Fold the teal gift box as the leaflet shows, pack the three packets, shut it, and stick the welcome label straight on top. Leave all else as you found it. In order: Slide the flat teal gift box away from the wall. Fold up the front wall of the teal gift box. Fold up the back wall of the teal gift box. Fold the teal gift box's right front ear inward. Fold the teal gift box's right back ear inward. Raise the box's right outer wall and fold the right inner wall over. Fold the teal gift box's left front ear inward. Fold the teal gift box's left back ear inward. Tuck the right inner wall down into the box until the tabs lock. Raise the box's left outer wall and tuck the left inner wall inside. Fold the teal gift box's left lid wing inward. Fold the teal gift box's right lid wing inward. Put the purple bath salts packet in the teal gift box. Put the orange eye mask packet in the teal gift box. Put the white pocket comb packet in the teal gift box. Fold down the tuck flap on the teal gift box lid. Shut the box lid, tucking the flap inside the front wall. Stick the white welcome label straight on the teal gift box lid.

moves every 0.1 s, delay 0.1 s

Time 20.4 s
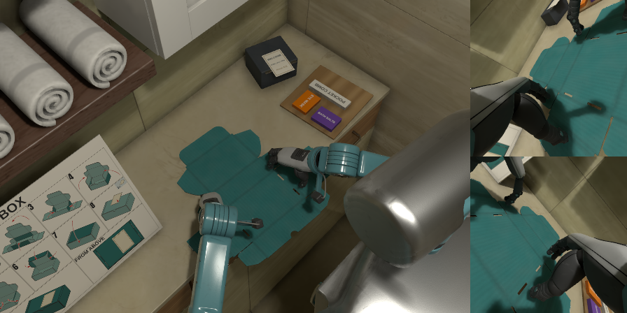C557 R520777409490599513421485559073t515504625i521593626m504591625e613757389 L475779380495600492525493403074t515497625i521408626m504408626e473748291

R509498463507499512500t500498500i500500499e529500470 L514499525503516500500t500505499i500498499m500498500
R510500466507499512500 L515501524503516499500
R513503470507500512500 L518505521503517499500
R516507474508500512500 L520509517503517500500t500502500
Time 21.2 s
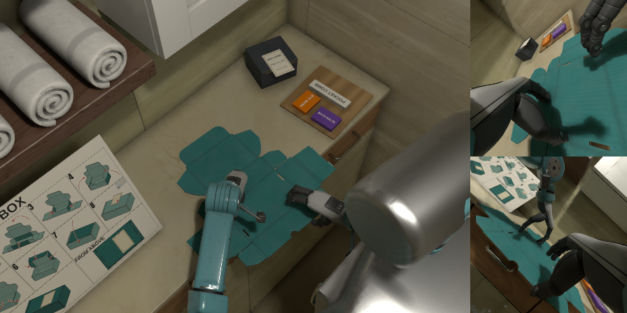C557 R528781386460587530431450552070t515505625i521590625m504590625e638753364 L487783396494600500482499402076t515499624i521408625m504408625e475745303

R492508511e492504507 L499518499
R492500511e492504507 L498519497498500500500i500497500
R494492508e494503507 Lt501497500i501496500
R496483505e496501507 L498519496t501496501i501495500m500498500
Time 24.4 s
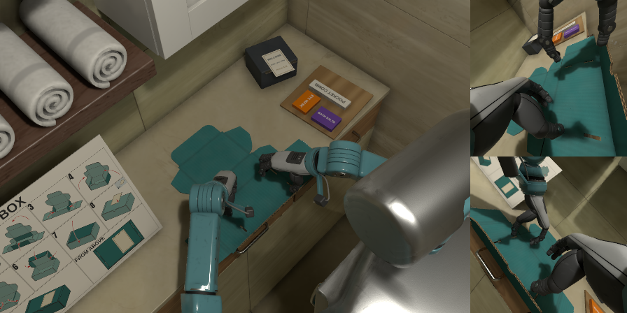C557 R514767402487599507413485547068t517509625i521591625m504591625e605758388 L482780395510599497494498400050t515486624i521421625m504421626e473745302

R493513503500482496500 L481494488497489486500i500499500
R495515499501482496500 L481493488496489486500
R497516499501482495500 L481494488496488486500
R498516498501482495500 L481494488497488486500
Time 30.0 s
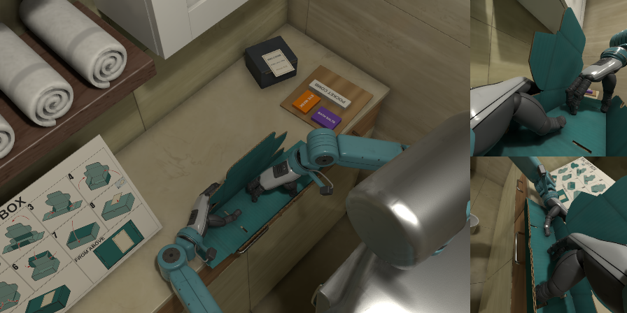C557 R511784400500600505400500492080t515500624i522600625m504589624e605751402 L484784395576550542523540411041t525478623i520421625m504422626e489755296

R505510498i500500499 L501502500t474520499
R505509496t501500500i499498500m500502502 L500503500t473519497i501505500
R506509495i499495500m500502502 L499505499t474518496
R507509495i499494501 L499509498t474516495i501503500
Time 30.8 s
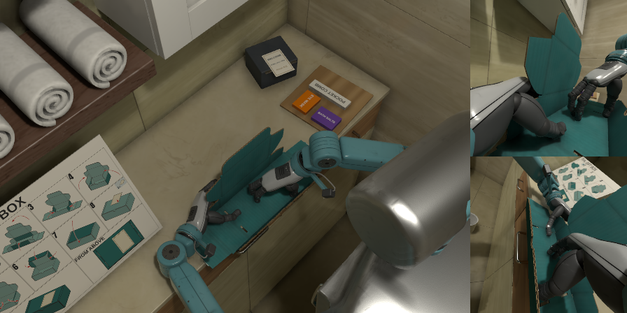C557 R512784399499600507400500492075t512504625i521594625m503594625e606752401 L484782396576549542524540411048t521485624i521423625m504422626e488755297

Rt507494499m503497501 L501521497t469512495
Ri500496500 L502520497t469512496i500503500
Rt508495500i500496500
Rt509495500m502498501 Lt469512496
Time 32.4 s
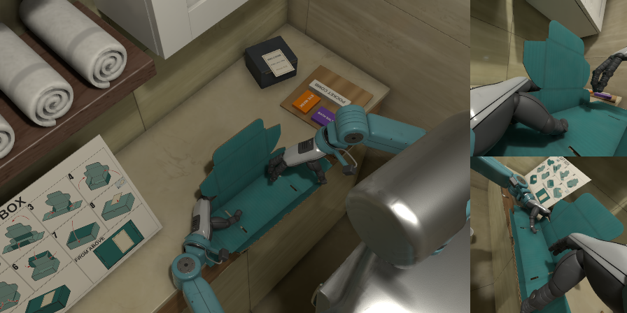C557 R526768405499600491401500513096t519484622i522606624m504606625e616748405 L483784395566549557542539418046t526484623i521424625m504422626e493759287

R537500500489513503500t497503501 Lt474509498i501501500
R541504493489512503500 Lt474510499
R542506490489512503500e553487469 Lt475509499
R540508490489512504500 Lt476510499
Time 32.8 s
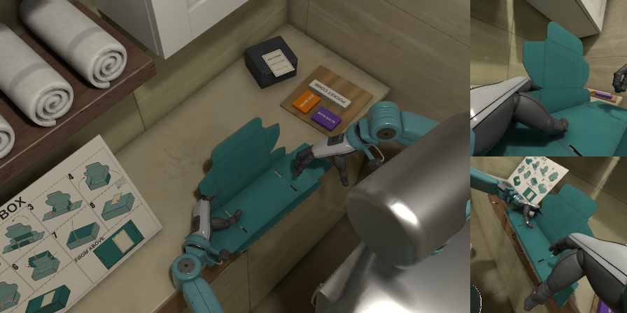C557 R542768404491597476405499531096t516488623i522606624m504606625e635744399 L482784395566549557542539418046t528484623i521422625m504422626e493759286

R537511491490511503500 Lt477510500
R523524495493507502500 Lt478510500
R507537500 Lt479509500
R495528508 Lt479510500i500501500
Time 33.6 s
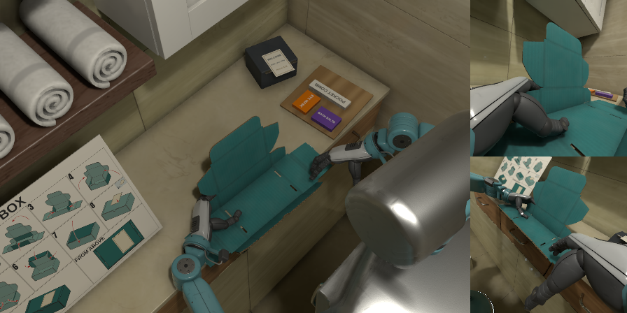C557 R548778405484593467410500543096t516488623i521606624m504606625e647741387 L482784395565550557542539418046t529484622i521422625m504422626e493759287

R468493494505500497500
R473497484506500497500
R480501479506500497500 Lt477508500
R488503478506500498500 Lt476509500i499501500
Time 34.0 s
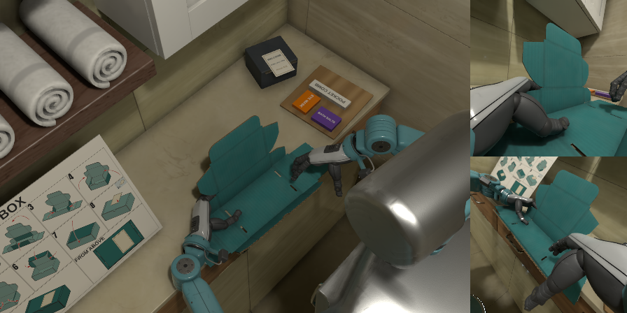C557 R537775402488596474410501543096t516488623i521606624m504606625e634748392 L482784395565550557542539418046t529483623i521422625m504422626e493759287

R493504480505500498500
R498505484503500498500 Lt475509500
R500504488502500499500 Lt474510500
R501503494 Lt473510500
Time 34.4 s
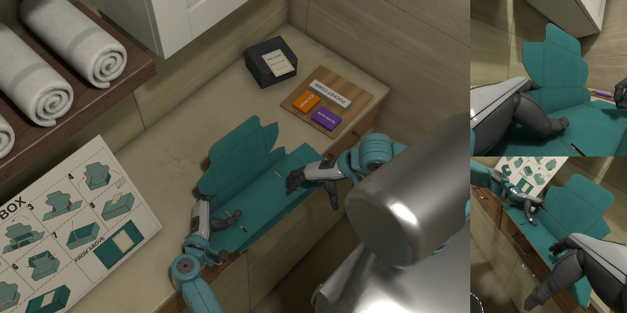C557 R535777394491598481410500544096t516488623i521606624m504606625e630752387 L482784395565550557542539418046t529483623i520422625m504422626e493759287

Lt473510500
R500499511498500500500 Lt472510500
R500495524495500502500 Lt471510499i501502499
R506495531494500503500e509489515 L502514500500500504500t470511499
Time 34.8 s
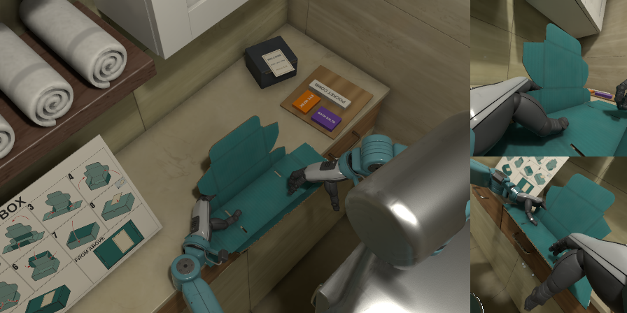C557 R535776395490597480410500543096t516488623i521606624m504606625e630752387 L482784394566549557542539418046t528482623i520422625m504422626e493759287

R513497531494500503500e517486511 Lt469511499
R520501524494500503500e524484505 Lt468511498i501501500
R523504516494500503500 Lt467511498
R515506520496500502500 Lt464511497
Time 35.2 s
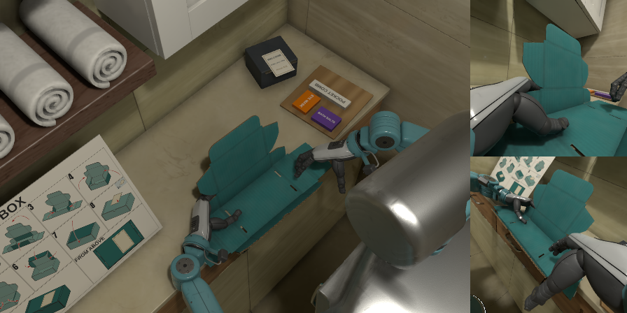C557 R541775406486595471410500543096t516488623i521606624m504606625e637747392 L482784395566549557542539418046t528483624i521422625m504422626e493759287

R502507529497500501500 Lt465512497
R493507536 Lt465512497
R491507536498500501500 L502515499t464512496i500501501
R494505525 Lt464513496
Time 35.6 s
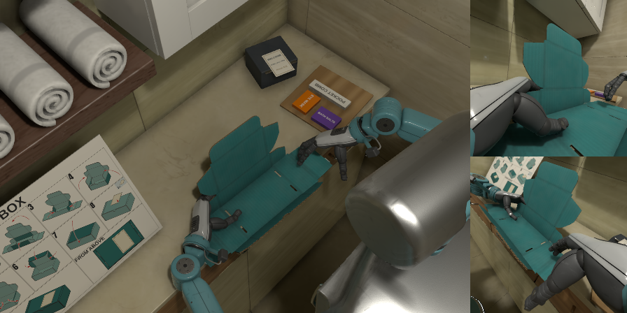C557 R542778417484593467410500543096t516488623i521606624m504606625e638743396 L482784395566549557542539418046t527483624i521422625m504422626e493759287

hold
Lt464513496i501502500
hold
hold
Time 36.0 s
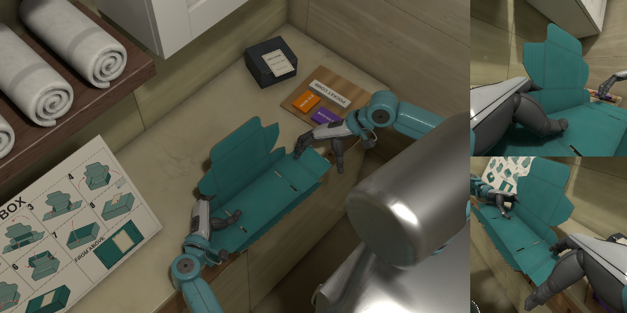C557 R541778421484593466410500543096t516488623i521606624m504606625e636743399 L482784395566549557542539418046t526483624i521422626m504422626e493759287

hold
hold
R498502502
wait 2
Li500501499
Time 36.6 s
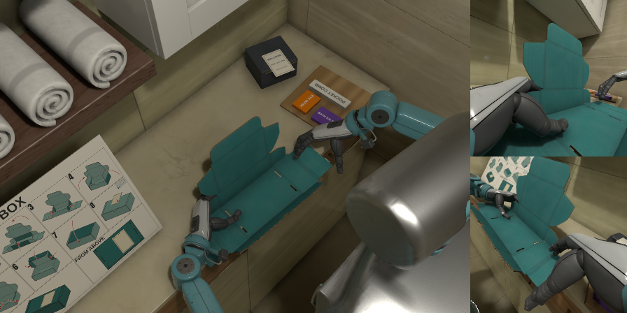C557 R541779422484593466410500543096t516488623i521606624m504606625e636743399 L482784395566549557543539418046t526483624i521422625m504422626e493759287

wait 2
R497496480504498503500t500504501i500491501m500496500
R494491458509495507500t500509502i500485502m500490500
R484492451511493509500t500511501i500485501m500488500 Lt465512495
R473495457511493509500t499513500i500487500m500488500e491519474
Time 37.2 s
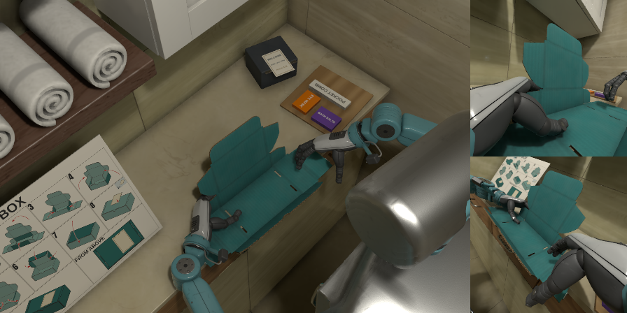C557 R539776411479594474408490539088t516494625i521594625m504600625e639744394 L482784395566549557542538418046t526483623i521422625m504422626e493759287

R466498462511493509500t499510500i500496500m500488500e481523475 Lt465512495
R464499463511493509500t500510500i500495500m500489500e478522475 Lt463510495
R464499463511493509500t500504500i500496500m500499500e477519475 Lt463509495
R463500464510493508500t501516499i500486499m500497499e475517475 Lt462509494
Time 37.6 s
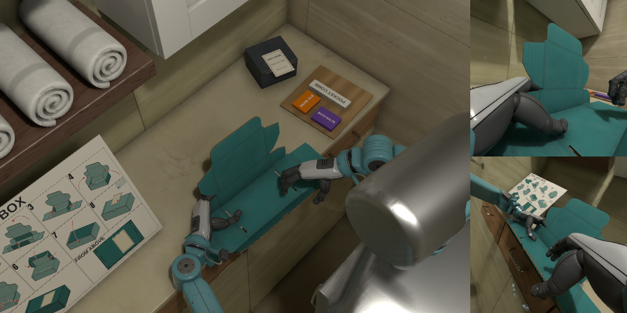C557 R524775392467594488408471524062t515508625i521585625m504586625e630755381 L482784395566549557543538418046t526483623i521422625m504422626e493759286

R461503469507495506500t500502500i500499500m500498500
R460504476504497504500t500508500i500496500m500494500 Lt464510495i501501501
R469498492502499502500t500495500i500506500m500498500 Lt467511496
R482492507501501500500 Lt468511496
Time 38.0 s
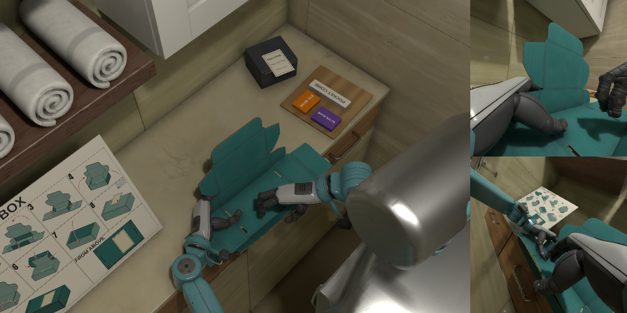C557 R510775381461592493409463517051t515515625i521579625m504583625e620760374 L483784395566548557543538418046t525483623i521421625m504422626e493759286

R488492517499504499500m500501500 Li501502500
R488495519499506498500t499498500 Lt469512497
R488499519499506497500 Lt470512497
R489504518499506496500
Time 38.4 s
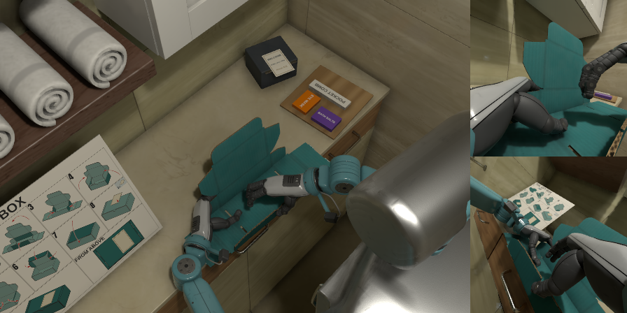C557 R504772387463593495409465523059t517509625i521583625m504583625e612761375 L482784395566549557543539418046t526483623i522421626m504422626e493759286

R489508517499507496500 Lt471512497
R489510516499506496500t497501499e486501504 Lt472513497i500502499
R491512513499505496500t497502499e491499509 Lt473513498
R493513510499503497500e495498510 Lt473513498
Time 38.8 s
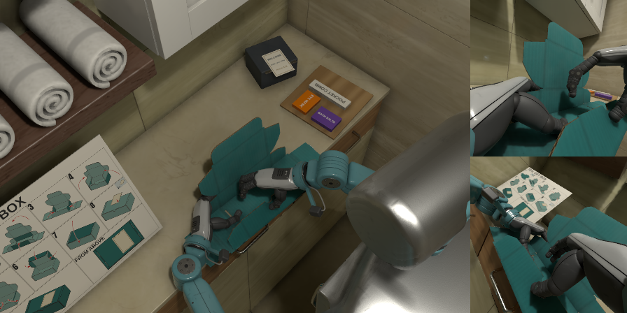C557 R500776394469595497410471532060t517508624i521583625m504583625e604762376 L482784395566549557543539418047t527483623i522421625m504422626e493759287

R495511507t495503500e498499506 Lt474513498
R497512505t495505500e501500502 Lt475513498
Rt494506500e503500500 Lt476513499
R499510503t493508501 Lt477513499i500503500
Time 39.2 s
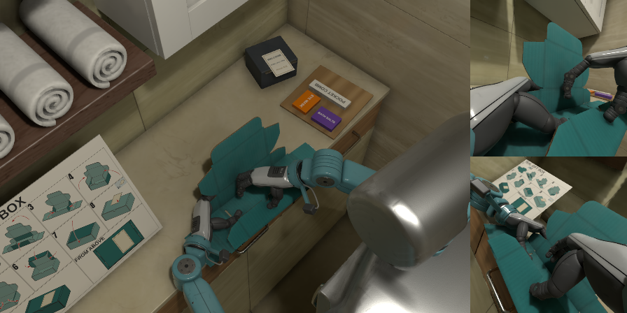C557 R499776395470595496410474534062t518506624i521583625m504583625e602761378 L482784395565549558542539418046t528483623i521421625m504422626e493759287

R502504499502499502500t492508501 Lt478513499
R506497494502497504500t492509501 Lt479513499
R511492487502493506500t492508500 Lt479513499
R515490482502491507500 Lt480512499
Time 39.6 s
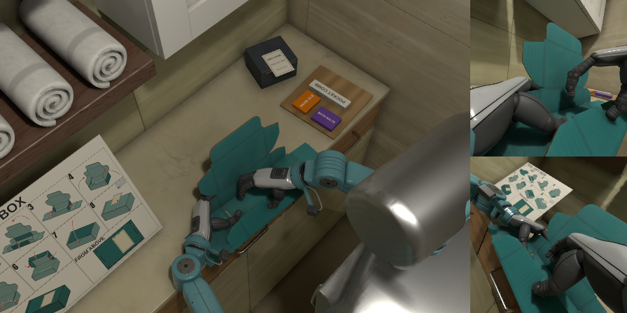C557 R502774392468594496409470530056t513512625i521583625m504583625e606761378 L482784395565549557542539418047t529484622i521422625m504422626e493759287

R517496478502491506500 Lt481512499i499502500
R520502478501492505500t499502499 Lt481510499
R527501487499496504500t500500499 Lt481509499
R534497500497501502500t504496500 Lt481509500
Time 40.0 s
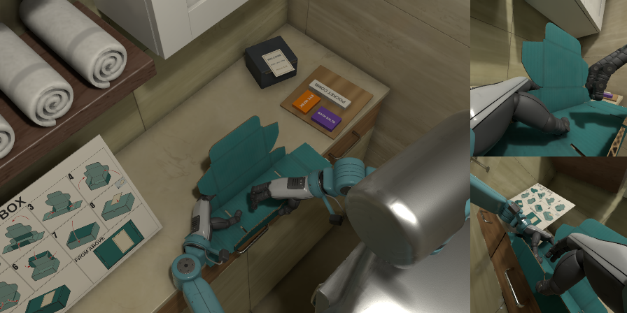C557 R509773384462592494409464520053t510516624i521583625m504583625e616760377 L482784395565550557542539418047t530484621i521422625m504422626e493759287

R537494514494505498500t504495500 Lt481508500
R536493525492506494500t504496500 Lt484507501
R535493530491506492500 Lt483507501
R535494531491506492500t501499500 Lt486508501i501501501
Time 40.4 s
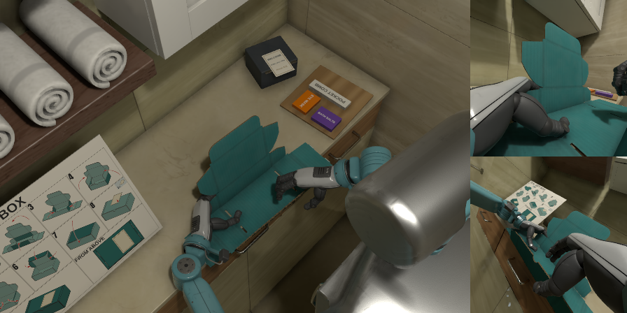C557 R524770391465593488409469529057t514511624i521583625m504583625e631754380 L482785395565550557542539418047t530484621i521422625m504422626e493759287

R535494531492506493500 Lt482507501
R536496530492506493500 Lt481507501
R536503528492506492500 Lt479506501i500502500
R535511525491506492500 Lt480505501
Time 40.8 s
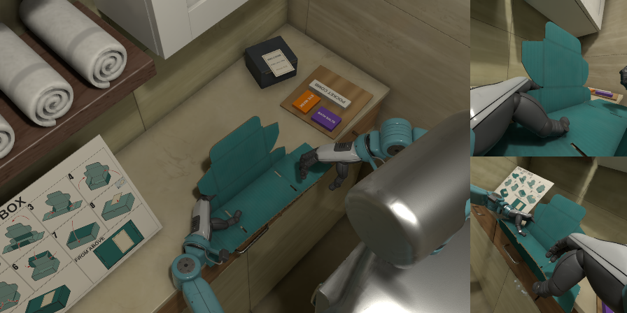C557 R540768403473594480410483540058t515510624i521583625m504583625e642744389 L482785395565551557541539418047t530484621i522422626m504422626e493759287

R532514520492505493500e520481501
R526513516494504494500 Li500502499
R515509509 Lt480504501
Lt479504501
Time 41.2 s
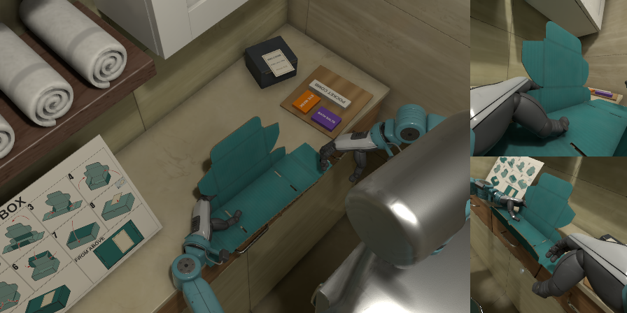C557 R553773411481594472412496547058t515510624i521583625m504583625e652735391 L482785395565551557542539418046t530483621i521422625m504422626e493759286

hold
Lt478505501i499501500
Lt477505501
R501505495498500499500t500495500i500505500m500505500
R506513484495501499500t500489500i500510500m500511500 L501513499t476506501i500502500
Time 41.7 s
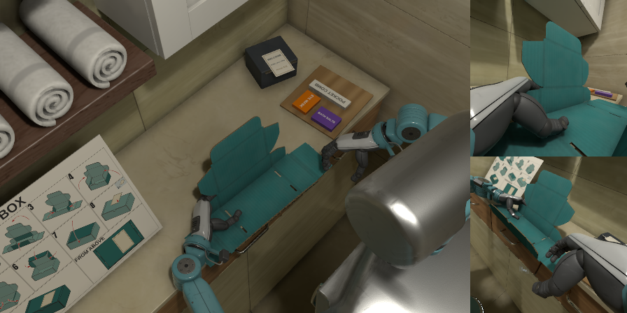C557 R553774411481594472412496547058t515510624i521584625m504583625e652735390 L482784395565550557541539418045t529482622i521421625m504422626e493759286

R505517478495501499500t500484500i500514500m500516500 L501514499t475506501
R497515481t500483499i500516499m500517500 L501515499t475507501
R489511488t501487499i500512499m500513500 Lt474508501
R486506492i500508499 Lt473508501
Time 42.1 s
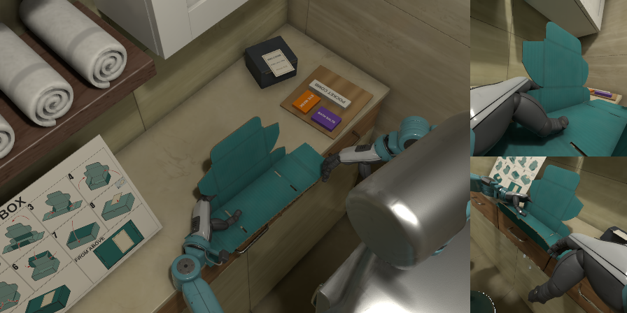C557 R555779403482593467412500548089t515495624i521598625m504599626e653737385 L482785394565550557541539418044t529481623i521421625m504422626e493759287

R487501499 L502515500t472509500
R488496508 Lt471510500
R484493514500499499500m503502500 Lt470510499
R477491515501499499500m503502500 Lt469511499
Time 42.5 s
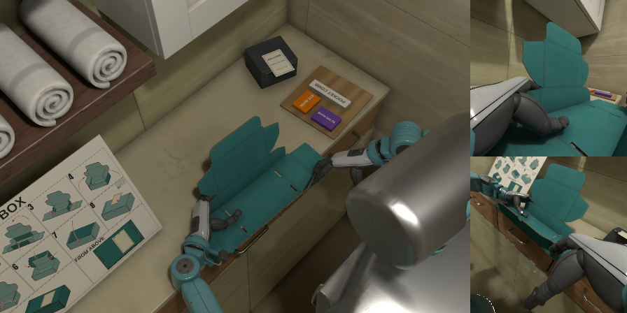C557 R550780402482593467413500549096t516488623i521606624m502605625e649741386 L482784394566550557541539418044t530481623i521422625m504422626e493759287

R472491509503499498500m501501500 Li501502500
R469493499505499497500i501502499 Lt468512499
R472496488506500497500i501503499 Lt467512498
R479500480506500497500 Lt466513498
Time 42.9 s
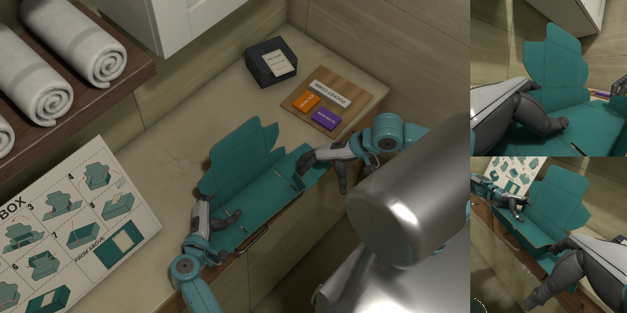C557 R539776405485595471412500548096t516488623i520604625m505607626e637746393 L482784394566550557542539418045t529482623i521422625m504422626e493759287

R488502477505500497500 Lt465513498
R494503477505500497500 Lt465513497
R498504481504500498500i501500500 Lt464514497
R500504485 Lt463514497
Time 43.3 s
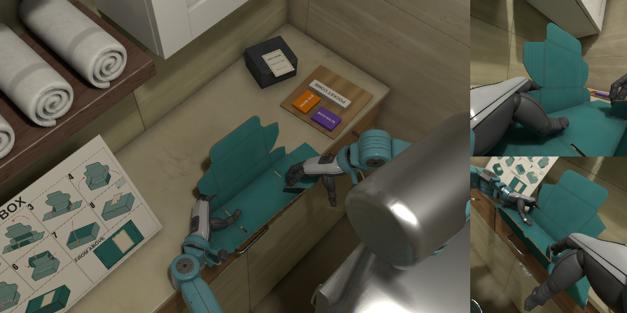C557 R534776395489597480412500548096t516488623i521607624m505607626e629753387 L482784395566549557542539418045t529482624i521422625m504422626e493759287

R501503492501500499500 Lt462514496i500501500
R500502497i501499500 Lt463514496
R500500507498499500500 Lt463514496
R501497521496499502500 Lt464514496
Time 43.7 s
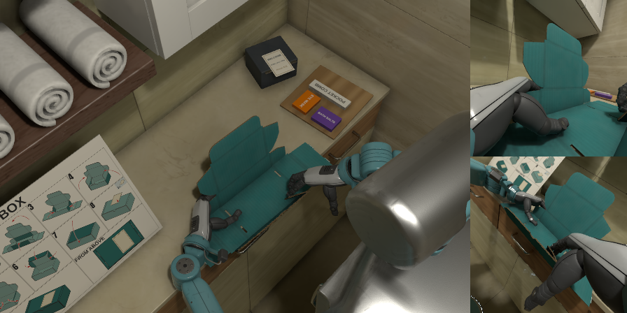C557 R534777392490598482413500548096t516488623i521607624m505607626e630753386 L482784395566549557542539418046t528483624i521422625m504422626e493759287

R506496530495500503500i500499501 Lt462514496
R513498531494500503500 Lt464514496
R519500525493500503500
R523503517494500503500
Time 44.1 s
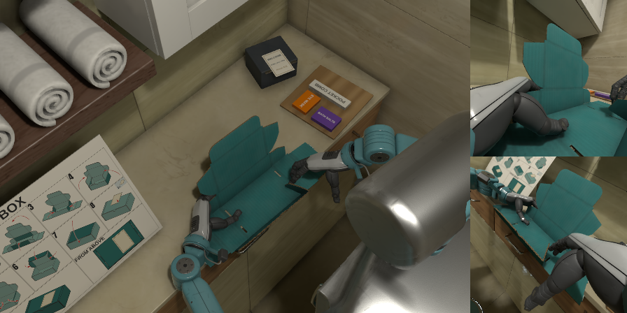C557 R538776402486596474412500548096t516488623i522606624m505607626e637746393 L482784395566549557542539418046t527484623i521422625m504422626e493759287

R518505517496500503500i499500500
R507506525497500502500m500499500
R498506534e494497512 Lt464513495
R494506537498500500500
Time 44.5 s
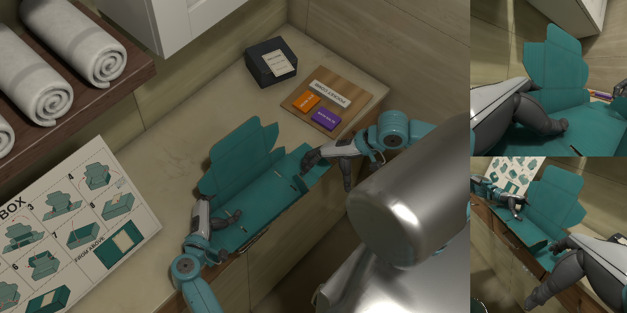C557 R544777409483593469412500548096t516488623i521606624m505607626e643741394 L482784395566549557542539418046t527484623i521422625m504422626e493759287

R495505528498500501500
R497503514 Lt464512495
Lt463511495
Lt466512496
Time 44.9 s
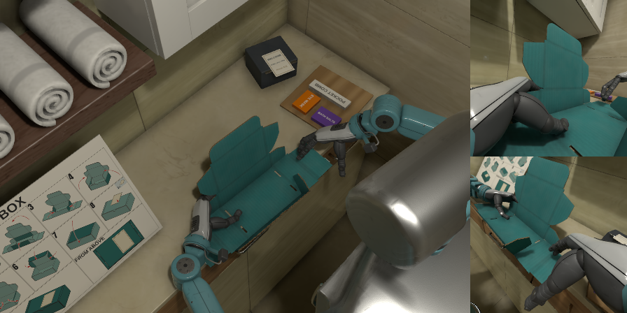C557 R542778420482592467412500548096t516488623i521606624m505606626e639741399 L482784395566549557543538418047t527484623i521422625m504422626e493759287

Lt467512496
R498502504 Lt468512496
R490501515 Lt469512496
R481501526
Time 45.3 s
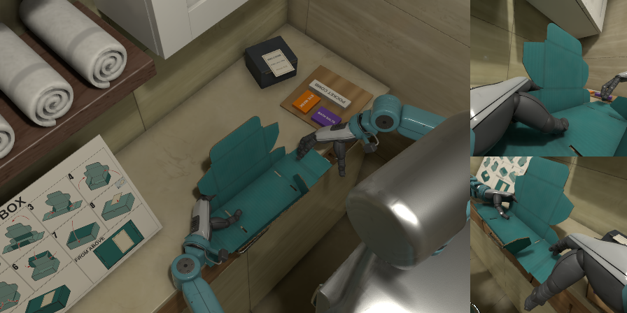C557 R542779420482593467412500548096t516488623i521606624m505606626e639741399 L482784395566549557543539418046t528483623i521422625m504422626e493759287

R475502531 Lt470513497
R474503526 Lt471512497
R477502510 Lt472512498i500501500
R483501494 Lt473512498
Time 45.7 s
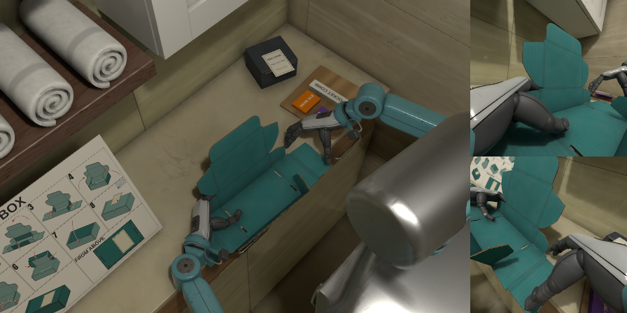C557 R533779431482593467412500548096t516488623i521606624m505606626e628743405 L482784395566549557542539418047t529484623i521422625m504422626e493759287

R495500486 Lt473512498
R506498485 Lt475512498
R510496480502498499500
R507495473504496497500 Lt476512499
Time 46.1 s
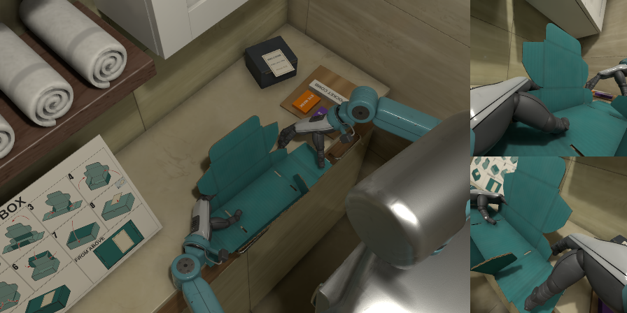C557 R531779426482593467412500548096t516488623i521606624m505606626e627744404 L482784395566549557542539418047t530484622i521422625m504422626e493759287

R499496471507492496500 Lt477512499
R490497474510489495500i501499501 Lt478512499
R480499482511488495500 Lt480512499
R475500489511489495500 Lt481512500
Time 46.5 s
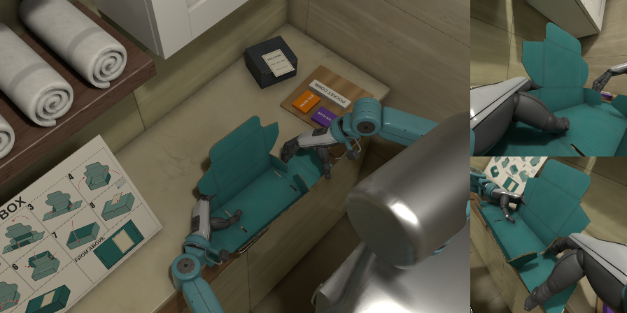C557 R531777414491597477407500537096t516488623i520605624m505606626e625745404 L482784395565550557542539418047t531484622i521422625m504422626e493759287

R477501496510490496500i502501500 Lt482511500
R481501500508492497500
R488501502506495498500i500502499 Lt481510500i500501500
R493501502503497499500m500502499 Lt481509500
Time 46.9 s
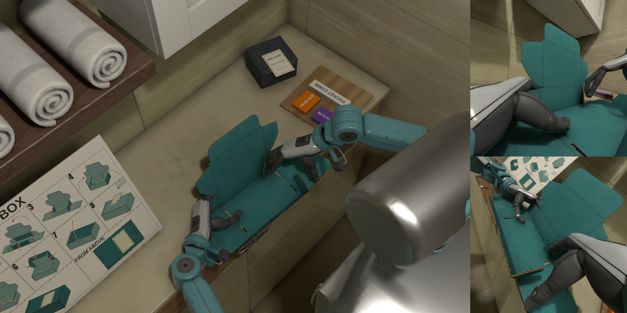C557 R523777413498599489403501525096t516488623i522605625m504605626e617747406 L482785395565550557542540418047t532484621i521422625m504422626e493759287

Rm500503499
Lt481508500i500501500
Lt482508500
R499501501 Lt479507501
